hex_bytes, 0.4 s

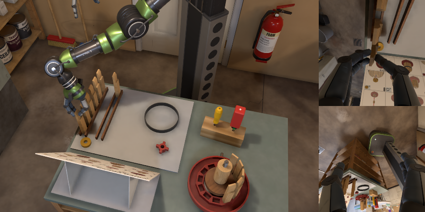R -396 1003 1430, 29 95 -11, 67 -12 73, 126, tips 0 -75 146, 12 74 147, -12 74 147. L -353 1065 774, -9 98 -19, 97 4 -23, 6, tips 0 13 145, 12 -9 147, -12 -10 147. Base. Camera 1233, 0 80 60, 100 0 0

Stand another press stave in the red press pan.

8008008008008008000008008008008008008008008008006DF8C273587F75D6D0FFF800800800800800800800800800800800800
